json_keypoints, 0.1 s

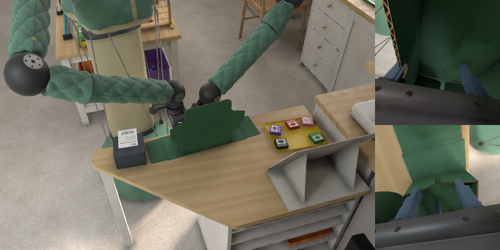R 546 51 73, 0 0 -100, -99 12 0, 64. L 523 127 19, -7 -37 -92, 99 -11 -3, 84. Camera 1492 -291 1068, -67 28 -69, 42 91 -5
{"right": {"points": [545.8, 51.1, 193.3, 587.9, 46.3, 73.4, 504.4, 56.1, 73.2]}, "left": {"points": [532.2, 172.0, 129.8, 574.9, 121.0, 17.1, 471.6, 133.0, 20.6]}}

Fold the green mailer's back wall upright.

{"right": {"points": [540.7, 53.7, 181.1, 582.8, 48.6, 61.0, 498.3, 58.1, 61.1]}, "left": {"points": [534.4, 171.3, 124.2, 575.4, 120.9, 10.5, 471.5, 132.9, 16.0]}}
